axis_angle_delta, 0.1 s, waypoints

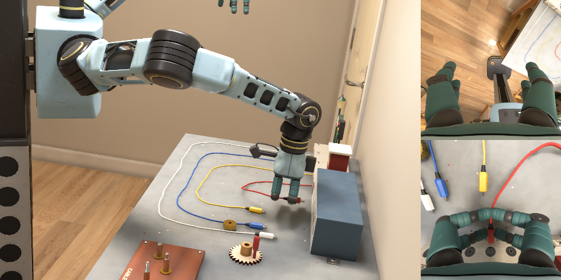R 487 -442 27, -3 2 -100, 45 89 0, 0, tips 19 -5 109, 19 6 109, -19 11 107, -19 -11 107. L 530 153 377, 0 0 -100, 0 -100 0, 112, tips 19 66 131, 19 -66 131, -19 -66 131, -19 66 131. Base. Camera -19 -1430 582, 29 89 -36, 96 -28 9

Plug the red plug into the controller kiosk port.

right position: 0.2 -0.1 -0.1; rotation: -0.18 -0.42 -0.89 0.5; gripper: 0.0; thumb: 0.0 1.3 -1.3; index: 0.0 -1.9 -1.9; middle: 0.0 -1.7 -1.6; ring: 0.0 1.7 -1.6
left position: 0.0 0.0 -0.1; rotation: -0.89 -0.45 -0.01 0.1
base: 0.0 0.0 0.0
